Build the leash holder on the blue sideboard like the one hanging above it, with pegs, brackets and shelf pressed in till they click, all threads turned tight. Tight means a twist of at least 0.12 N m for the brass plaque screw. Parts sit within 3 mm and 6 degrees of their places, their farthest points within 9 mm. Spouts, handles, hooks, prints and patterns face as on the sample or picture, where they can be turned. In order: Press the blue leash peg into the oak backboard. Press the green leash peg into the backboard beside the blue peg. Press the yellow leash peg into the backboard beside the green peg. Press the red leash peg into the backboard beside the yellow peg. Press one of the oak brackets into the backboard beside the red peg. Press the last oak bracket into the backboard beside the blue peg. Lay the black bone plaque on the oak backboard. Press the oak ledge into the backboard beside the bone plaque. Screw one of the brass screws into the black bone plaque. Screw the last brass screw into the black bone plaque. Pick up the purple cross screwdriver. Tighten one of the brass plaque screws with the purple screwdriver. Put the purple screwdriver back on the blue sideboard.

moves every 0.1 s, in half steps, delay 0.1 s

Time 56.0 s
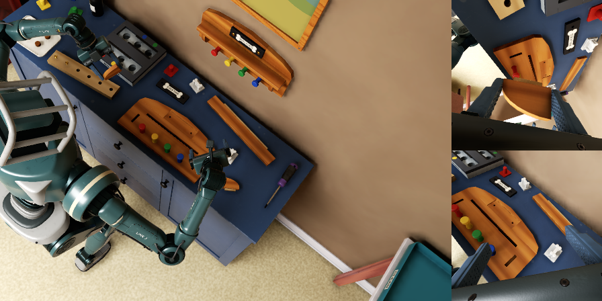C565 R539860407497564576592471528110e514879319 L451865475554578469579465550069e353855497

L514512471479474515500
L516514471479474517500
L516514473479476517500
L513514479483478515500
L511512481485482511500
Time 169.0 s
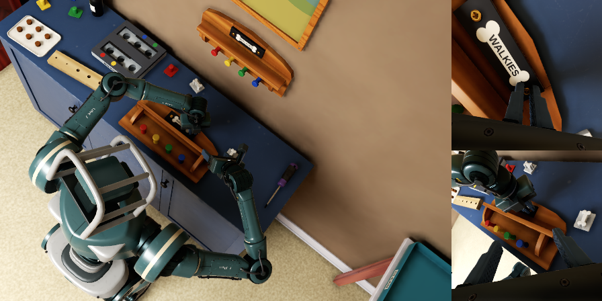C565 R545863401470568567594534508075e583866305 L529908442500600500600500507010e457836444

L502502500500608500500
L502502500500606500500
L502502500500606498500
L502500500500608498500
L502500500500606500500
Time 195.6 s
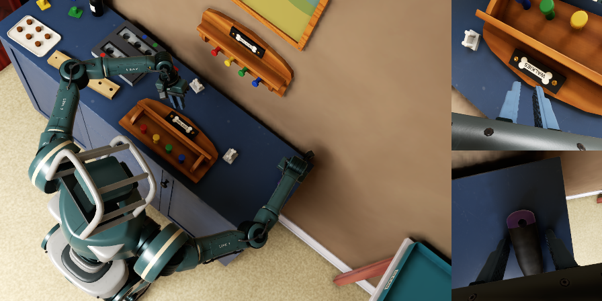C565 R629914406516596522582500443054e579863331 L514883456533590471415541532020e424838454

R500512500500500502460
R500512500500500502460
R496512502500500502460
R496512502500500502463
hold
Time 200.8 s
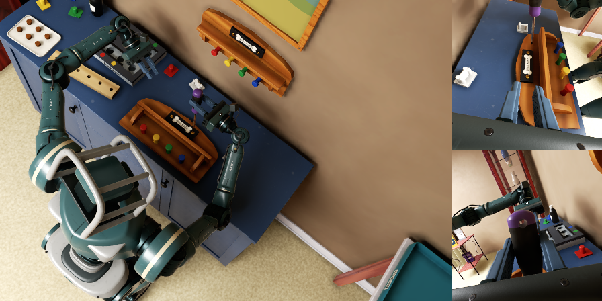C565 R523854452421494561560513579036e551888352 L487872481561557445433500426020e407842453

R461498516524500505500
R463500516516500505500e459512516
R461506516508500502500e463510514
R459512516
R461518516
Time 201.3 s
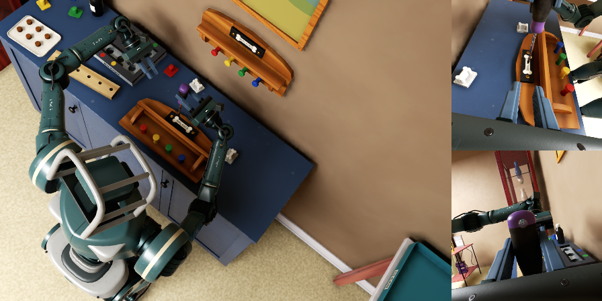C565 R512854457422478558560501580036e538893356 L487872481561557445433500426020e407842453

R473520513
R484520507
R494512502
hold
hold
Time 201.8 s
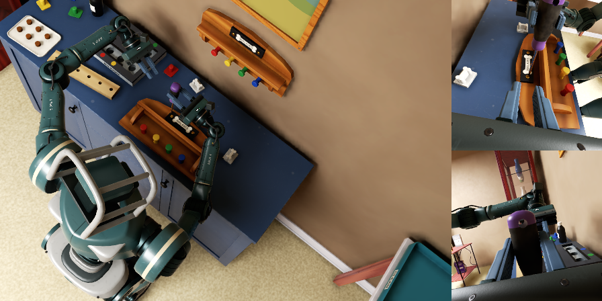C565 R505859460422478558560501580036e534894357 L487872481561557445433500426020e407842453

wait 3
R500500500
hold
hold
Re510498497
R500498500e531492492
R500498500502500500500e545484488
Re547480489
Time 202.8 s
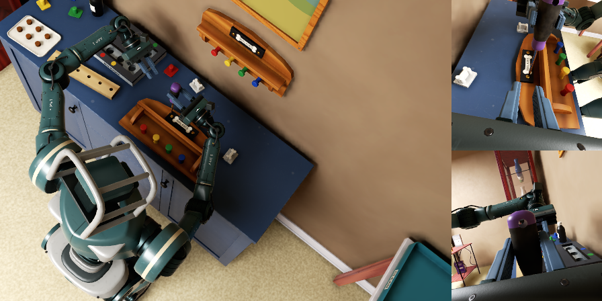C565 R505859460422478558560501580036e537893357 L487872481561557445433500426020e407843453

Re545478490
R500498500e542476492
R500500500e538476494
R498506498502500496500
R496514496502500494500
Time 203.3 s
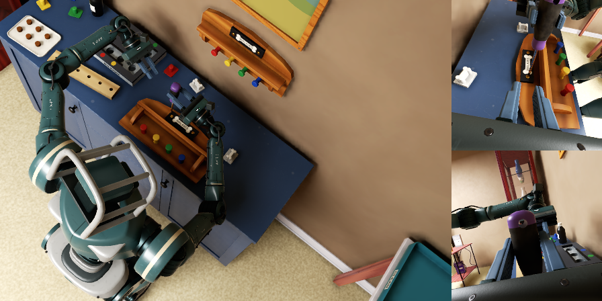C565 R505859460422477558560501580036e549887354 L487872481561557445433500426020e407842453

R496514496502500496500
R498512498
R498512498500500498500
R500512500500504498500
R502514502498518500500
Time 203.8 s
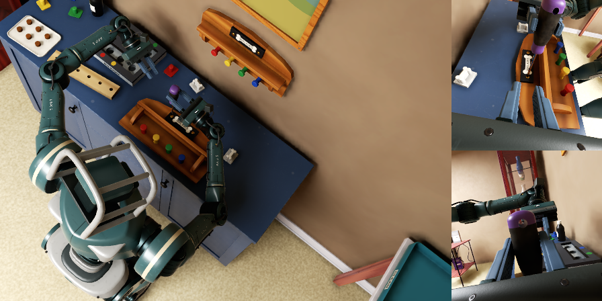C565 R504862459421479558560497580036e550888353 L487872481561557445433500426020e407842453

R504514506498530500500
R506514504498536500500
R506514504498538500500
R506514504496538500500
R504512504496538500500
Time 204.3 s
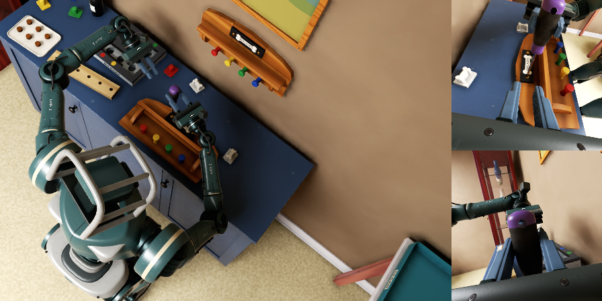C565 R505862460439478576578497562036e551893346 L487872481561557445433500426020e407842453

R504510504498536500500
R504508502500536502500e560432509 L500500500
R506508502498536502500e547430519
R508508500498538500500e521450523
R506508500498538500500e499476524
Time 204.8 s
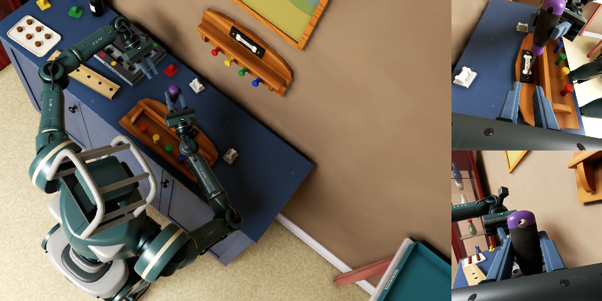C565 R506862461469477592595498532036e562881346 L487872481561557445433500426020e407842453

R506508500498534502500e487496521
R504508502498520502500
hold
R500508500
R500508500498500500500
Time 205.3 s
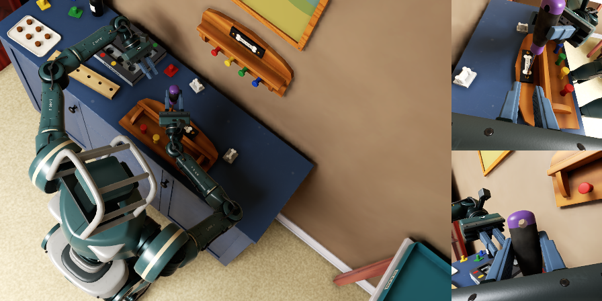C565 R507863461491478597600498509036e561878351 L487872481561557445433500426020e407842453

hold
hold
R498502500498486500500
R496496500498476500500
R500488500498482500500
R500480500
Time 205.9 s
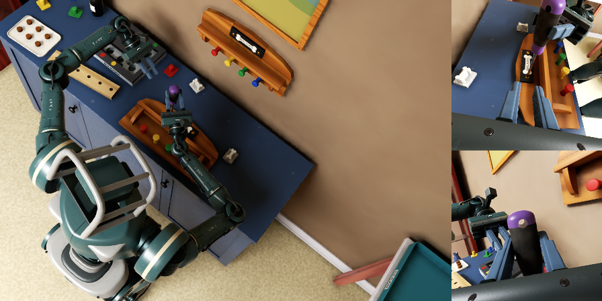C565 R507862461481479596598498520036e563877349 L487872481561557445433500426020e407842453

R500480498500496500500
R504486496502494500500
R513490491502486500500
R515496487500478500500
R519498481500470500500
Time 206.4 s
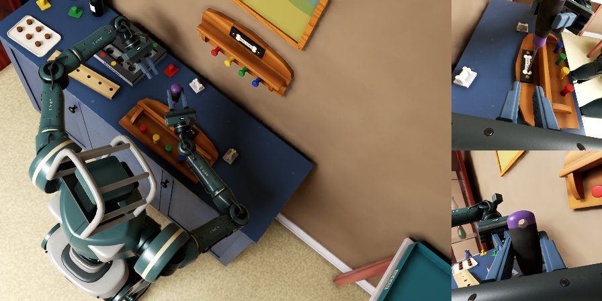C565 R508858459472479593596498529036e566875347 L487872481561557445433500426020e407842453

R523500479500466498500
R527506477500466498500
R527508475500466500500
R527504475500466500500
R525498475500464500500
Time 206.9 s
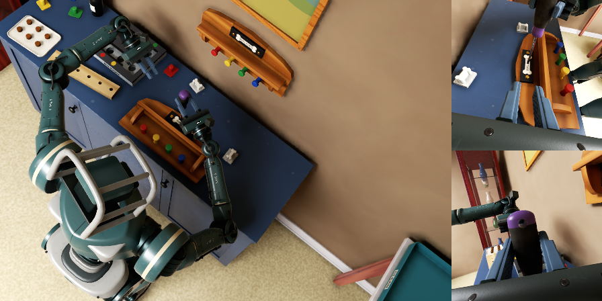C565 R515859453444479580582498557036e559891338 L487872481561557445433500426020e407842453

R524498473500464500500
R524498473502464500500
R524498473502464500500
R521500475500466498500
R521498477500472498500
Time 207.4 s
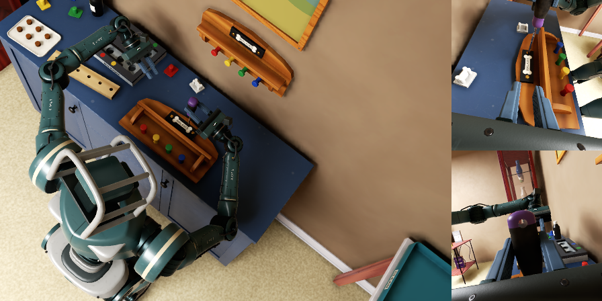C565 R522859446420479557558498581036e559889342 L487872481561557445433500426020e407842453

R517498481500476500500
R513500487500482500500
R509500490500488500500
R504500494500494500500
hold
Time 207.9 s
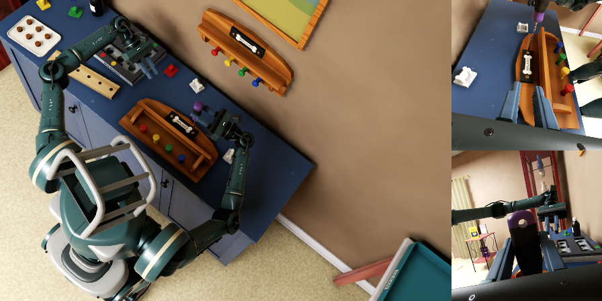C565 R526859442411480542543497590036e560883346 L487872481561557445433500426020e407842453

hold
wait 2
R500506502500498500500
R500512502
R498514502
R498514502498500500500
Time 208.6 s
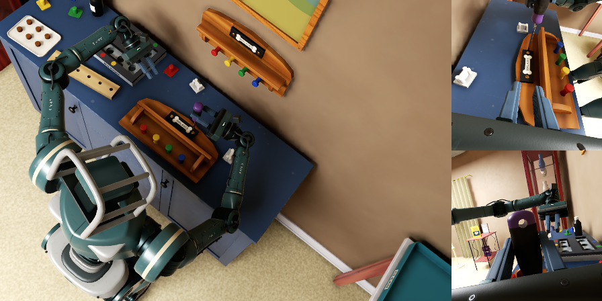C565 R526860442411480541542497591036e560883347 L487872481561557445433500426020e407842453

R500512500
R500510500
R500510500
R500512500
R500514502
hold
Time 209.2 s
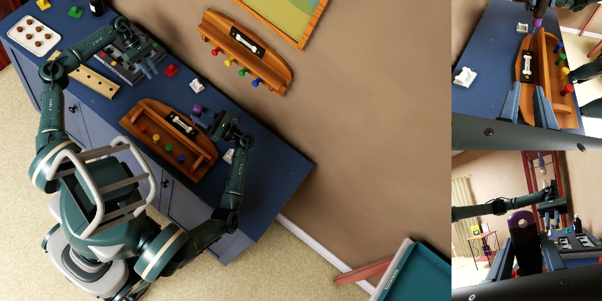C565 R526862442411480541542498591036e559884347 L487872481561557445433500426020e407842453

hold
R500514504500516500500
R502514506500530500500
R504514504500536500500
R504512506500538500500
R504512506500538500500
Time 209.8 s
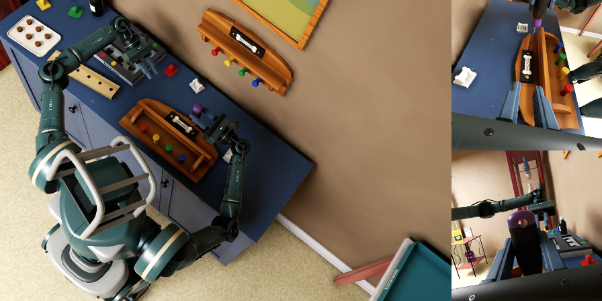C565 R526863443419480556557498582036e560889339 L487872481561557445433500426020e407842453

R506512504500534500500
R506510504498524500500
hold
hold
hold
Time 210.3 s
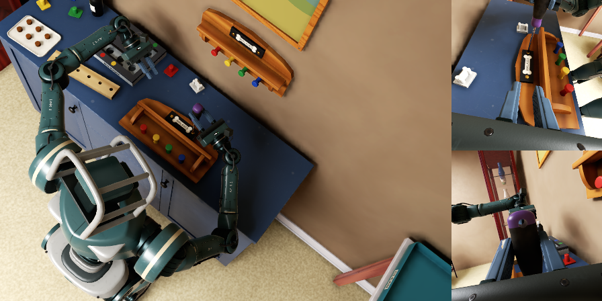C565 R527863443433479572574498568036e560893331 L487872481561557445433500426020e407842453

R504512504498520500500
R506512506498536500500
R506512504500542500500
R508510506498542500500 L500502502
R506508506498542500500
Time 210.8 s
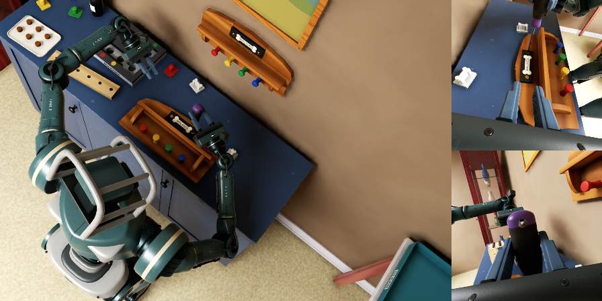C565 R527863444447479583585498553036e561895326 L487872481561557445433501426020e407842453

R504506504500540500500
R506508500502528502500e548440497
Re514480497
hold
hold
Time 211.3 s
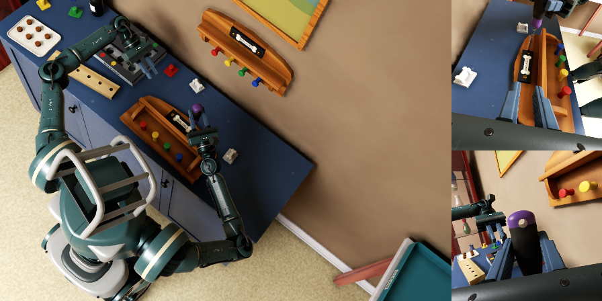C565 R527863444469479593595498531036e571884324 L487872481561557445433500426020e407842453

R502502502498490500500
R502496500498478500500e450562501
R504488498498484500500
R502482498500494500500
R496480502
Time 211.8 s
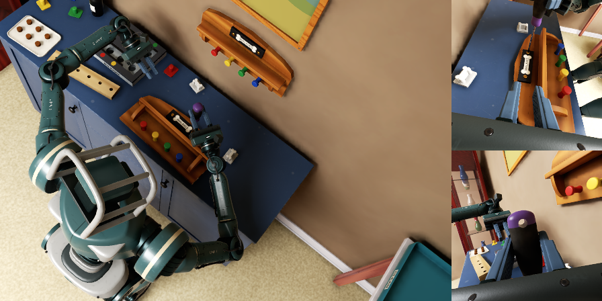C565 R528862444460480589591498541036e565891324 L487872481561557445433500426020e407842453

R489484509500496500500
R477492521500488500500
R460498532500480500500
R444502543500474500500
R435500549500472500500
